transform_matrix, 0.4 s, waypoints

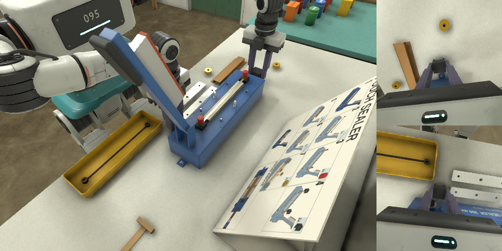R 406 26 830, 0 0 -100, -8 100 0, 37. L 479 392 830, 0 0 -100, 100 8 0, 41. Camera 804 -300 1385, -48 46 -75, 74 67 -6
right matrix: -0.997 -0.078 0.004 0.406 -0.078 0.997 -0.001 0.026 -0.003 -0.001 -1.000 0.830; gripper: 0.037
left matrix: -0.084 0.996 0.001 0.479 0.996 0.084 0.001 0.392 0.001 0.001 -1.000 0.830; gripper: 0.041

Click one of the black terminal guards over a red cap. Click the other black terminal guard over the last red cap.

right matrix: -0.998 -0.068 0.002 0.406 -0.068 0.998 0.002 0.025 -0.003 0.002 -1.000 0.834; gripper: 0.000
left matrix: -0.082 0.997 0.000 0.479 0.997 0.082 0.000 0.392 0.000 0.000 -1.000 0.834; gripper: 0.027
